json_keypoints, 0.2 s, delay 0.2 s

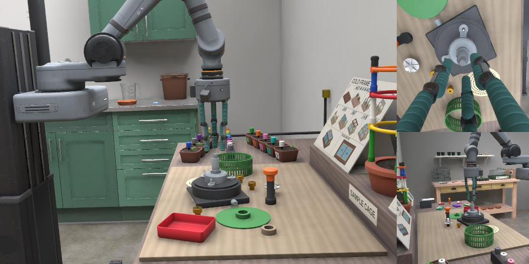R 508 -10 176, 0 0 -100, -87 -49 0, 37. Base. Camera 514 -1223 439, -4 98 -18, 100 4 -4
{"arm": {"points": [508.3, -9.7, 296.2, 533.2, 4.3, 176.3, 483.6, -23.5, 176.2]}, "base": [0.0, 0.0, 0.000]}

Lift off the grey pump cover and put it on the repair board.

{"arm": {"points": [508.0, -10.4, 256.6, 533.1, 3.8, 136.7, 483.5, -24.0, 136.5]}, "base": [0.0, -0.1, 0.000]}
